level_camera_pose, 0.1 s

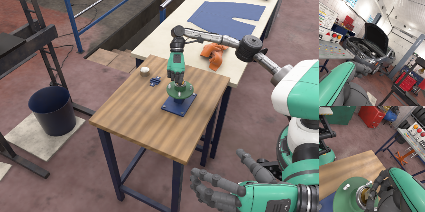R 79 781 923, 0 100 0, -5 0 -100, 10, tips 17 28 106, 18 63 108, 7 43 72, -10 40 63, -21 39 57. L 111 440 275, -54 25 80, 84 16 52, 96, tips 15 12 123, 21 -106 124, 4 -106 125, -13 -107 122, -28 -104 102. Base. Camera 1763, -1 71 70, 100 1 0
R520695481500600500495500400010t500500500i500500500m500500500r500500500l500500500 L528610319446525580584516552096t500500500i500500500m500500500r500500500l500500500 B500500500

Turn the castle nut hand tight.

R520695481499600500450500413000t501508497i502489495m500500497r500500498l501500498
